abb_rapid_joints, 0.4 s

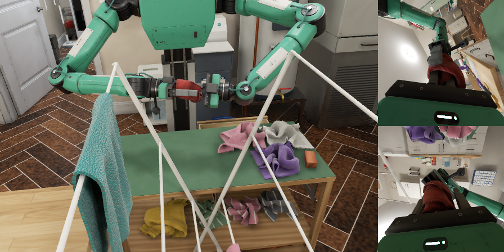R joints 39 40 -60 112 -64 21 -75, 528 21 1074, 21 98 -5, -96 20 -20, 64. L joints 85 35 -119 95 28 51 95, 525 -13 1082, -22 -97 6, 61 -19 -77, 13. Torso joints 740. Base. Camera 1498 -81 1531, -85 7 -53, 10 99 -4
T_ROB_R: MoveAbsJ [39.0,39.5,-60.2,111.5,-63.6,20.5,-75.0], vmax, fine, tool0;
T_ROB_R: g_MoveTo 63.7;
T_ROB_L: MoveAbsJ [85.2,34.8,-118.6,95.2,27.8,50.7,95.1], vmax, fine, tool0;
T_ROB_L: g_MoveTo 12.9;
Set_torso [739.8];
Set_base [0.0,0.0,0.0];

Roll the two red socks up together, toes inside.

T_ROB_R: MoveAbsJ [42.1,40.1,-64.3,111.4,-59.8,17.7,-61.0], vmax, fine, tool0;
T_ROB_L: MoveAbsJ [87.8,33.5,-122.7,95.3,32.3,52.0,108.2], vmax, fine, tool0;
T_ROB_L: g_MoveTo 13.2;
